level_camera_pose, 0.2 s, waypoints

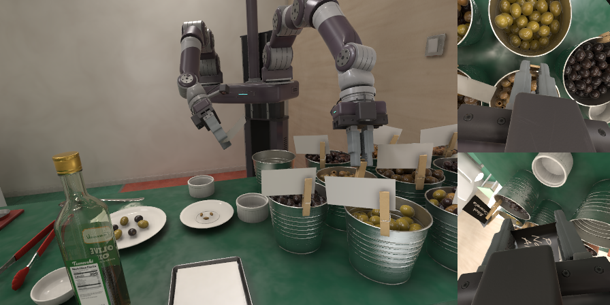R -27 172 694, 46 69 -56, 14 57 81, 55. L 267 189 498, -6 91 -40, -99 -3 10, 12. Camera 376, -2 29 96, 100 7 0
R493543423546569444514557581055 L567547375494591460401497510012

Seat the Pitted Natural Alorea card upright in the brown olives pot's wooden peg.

R493543423546569444514557581054 L567547375493591460401497510011
